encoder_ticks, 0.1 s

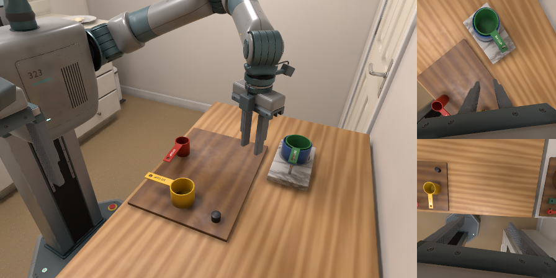R joints 123 60 -93 117 -64 105 -120, 467 -332 255, 0 0 -100, 0 -100 0, 128. L joints 117 25 -118 88 -65 76 121, 659 145 128, 1 1 -100, 92 -39 0, 38. Torso joints 630. Camera 841 -433 568, -39 72 -58, 87 48 1
3444,2731,991,3376,1324,3241,680,128,3383,2330,701,3048,1311,2916,3425,38,630

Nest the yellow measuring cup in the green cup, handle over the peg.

3444,2731,991,3376,1324,3241,680,128,3386,2309,747,3159,1296,2904,3326,38,630
